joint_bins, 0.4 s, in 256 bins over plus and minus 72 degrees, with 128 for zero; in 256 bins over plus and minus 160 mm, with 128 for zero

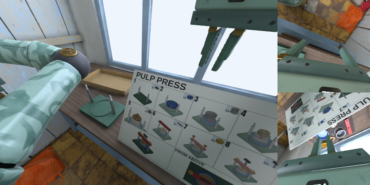R joints 151 16 -83 88 -120 138 -128, 516 -57 331, 23 -8 -97, 49 87 5, 17. L joints 121 6 71 113 28 129 11, 327 554 161, 0 0 -100, 0 100 0, 110. Torso joints 106. Base. Head 19 38. Camera 267 28 405, 75 26 -61, 33 -94 0

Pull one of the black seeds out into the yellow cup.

124 103 115 87 118 118 132 40 128 128 128 128 128 128 128 255 128 128 128 128 128 128
